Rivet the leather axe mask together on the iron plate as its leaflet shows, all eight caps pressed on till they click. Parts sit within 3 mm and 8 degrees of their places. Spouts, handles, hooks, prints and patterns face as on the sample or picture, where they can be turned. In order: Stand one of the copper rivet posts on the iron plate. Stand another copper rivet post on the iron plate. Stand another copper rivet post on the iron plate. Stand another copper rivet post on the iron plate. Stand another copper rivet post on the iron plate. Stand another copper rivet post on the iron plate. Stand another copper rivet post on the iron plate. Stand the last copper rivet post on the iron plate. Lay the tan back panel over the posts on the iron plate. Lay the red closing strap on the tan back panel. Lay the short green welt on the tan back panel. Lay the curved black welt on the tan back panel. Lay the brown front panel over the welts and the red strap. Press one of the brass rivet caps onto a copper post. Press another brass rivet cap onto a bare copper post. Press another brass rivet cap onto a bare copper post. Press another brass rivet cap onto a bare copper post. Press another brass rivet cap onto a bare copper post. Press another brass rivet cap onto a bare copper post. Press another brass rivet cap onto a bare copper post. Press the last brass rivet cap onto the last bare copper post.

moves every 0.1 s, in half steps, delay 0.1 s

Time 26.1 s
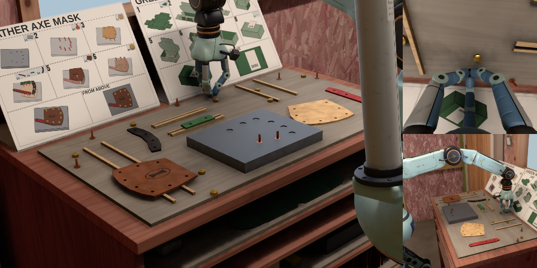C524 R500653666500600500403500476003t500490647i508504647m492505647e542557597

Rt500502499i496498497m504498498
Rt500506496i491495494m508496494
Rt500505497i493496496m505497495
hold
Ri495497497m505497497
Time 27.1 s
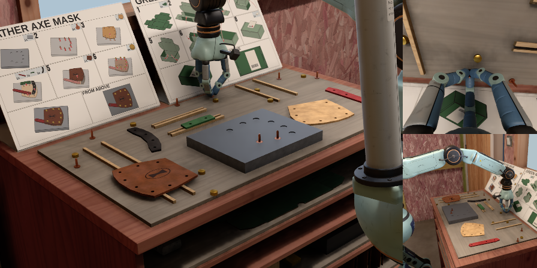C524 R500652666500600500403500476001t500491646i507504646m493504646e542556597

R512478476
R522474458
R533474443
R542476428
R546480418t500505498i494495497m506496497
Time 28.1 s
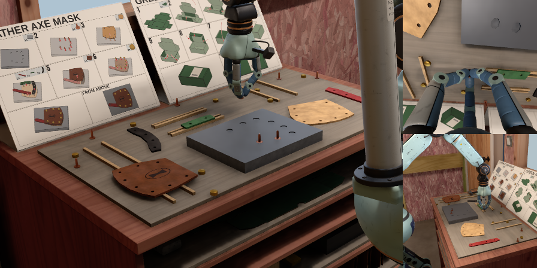C524 R519643631499600501403500476001t500491646i507504646m493504646e551519581

R550494412
R548494413
R548496413
R550498412
R548500413
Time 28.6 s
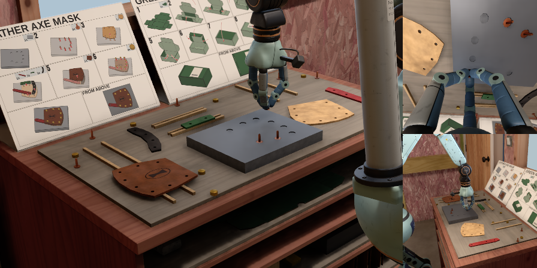C524 R532641607499600501403500476001t500491646i507504646m493504646e557506569

R543502421
R538504434
R526506452
R517508469
R509504485
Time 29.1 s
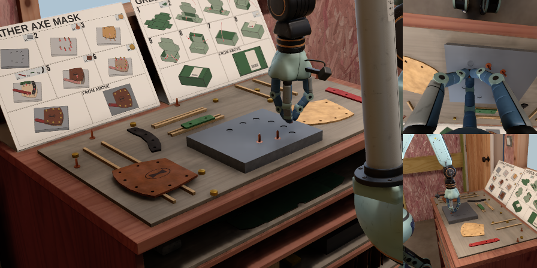C524 R542642589500600500403500476001t500491646i507504646m493504646e561500561

hold
R500500500
hold
R500502500
R498512501i494495497
R497520499
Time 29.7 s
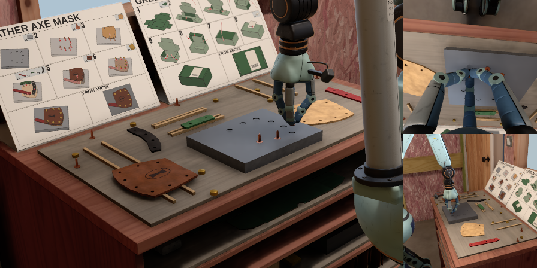C524 R543643588500600500403500476001t500491646i507504646m493504646e561500561

R499522498
R500516500
R500510500
R500508500
R500506500
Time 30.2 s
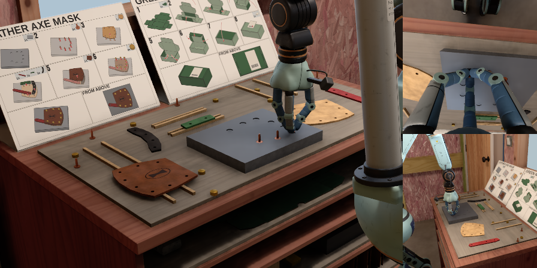C524 R543647588500600500403500476001t500491646i507503647m493504646e559503564

R500504500
R500502500
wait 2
Rt500503498i497497498m503498498
R500500500t500501500i499500500m501500500
Rt500498500i502501500m498501500
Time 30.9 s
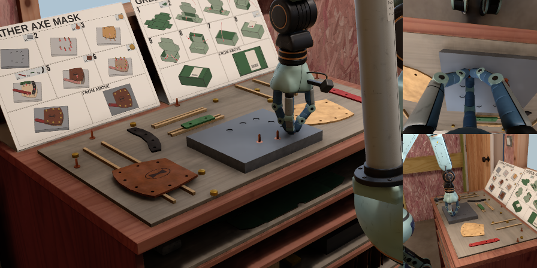C524 R543648588500600500403500476002t500490646i507504647m492504646e558503565

Rt500496500i504502500m496502500
Rt500493500i508505500m493504500
Rt500493500i507504500
Rt500496500
Rt500499500i502501500
hold
